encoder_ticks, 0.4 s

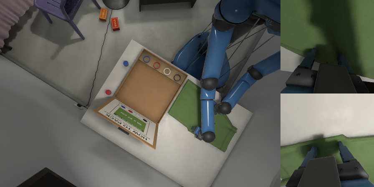R joints -16 42 47 0 -90 32, 643 -52 19, 0 0 -100, -28 -96 0, 71. L joints -29 13 94 0 -107 13, 458 1 16, 0 0 -100, -28 -96 0, 71. Torso joints 642. Base. Camera 566 -492 1445, -5 -1 -100, -27 96 0
1864,2528,2584,2049,1029,2414,71,1712,2201,3113,2049,833,2201,71,642,0,0,2048

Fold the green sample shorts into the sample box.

1865,2532,2565,2049,1045,2413,61,1715,2202,3101,2053,840,2199,61,641,0,0,2048
